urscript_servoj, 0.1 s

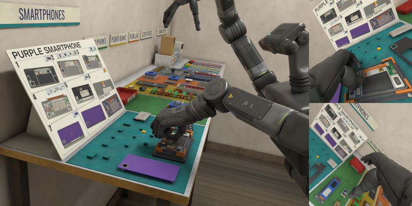R joints 160 23 -85 65 -82 105 -136, 529 -129 341, 0 0 -100, 100 0 0, 96, tips 15 -12 123, 21 106 124, 4 106 125, -13 107 122, -28 104 102. L joints 141 58 -107 121 71 -59 69, 564 179 27, 15 -17 -97, -98 9 -17, 0, tips 17 -37 107, 18 -57 108, 6 -43 74, -10 -40 66, -21 -40 59. Torso joints 93. Base. Camera 601 900 386, 0 -95 -32, -100 -3 9
servoj([2.7945, 0.4018, -1.4880, 1.1362, -1.4302, 1.8332, -2.3777]) # right
rq_move(0) # right
set_thumb([0.015, -0.012, 0.123]) # right
set_index([0.021, 0.106, 0.124]) # right
set_middle([0.004, 0.106, 0.125]) # right
set_ring([-0.013, 0.107, 0.122]) # right
set_little([-0.028, 0.104, 0.102]) # right
servoj([2.4539, 1.0058, -1.8758, 2.1089, 1.2446, -1.0285, 1.1964]) # left
rq_move(255) # left
set_thumb([0.017, -0.037, 0.107]) # left
set_index([0.018, -0.057, 0.108]) # left
set_middle([0.006, -0.043, 0.074]) # left
set_ring([-0.010, -0.040, 0.066]) # left
set_little([-0.021, -0.040, 0.059]) # left
set_torso([0.093])
set_base([0.000, 0.000, 0.0000])

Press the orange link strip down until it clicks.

servoj([2.7918, 0.4033, -1.4885, 1.1400, -1.4303, 1.8313, -2.3763]) # right
servoj([2.4812, 0.8401, -1.8791, 2.1126, 1.1929, -1.3216, 1.5848]) # left
set_thumb([0.017, -0.039, 0.107]) # left
set_index([0.019, -0.052, 0.108]) # left
set_little([-0.021, -0.039, 0.059]) # left
set_torso([0.094])
set_base([0.000, 0.000, 0.0001])
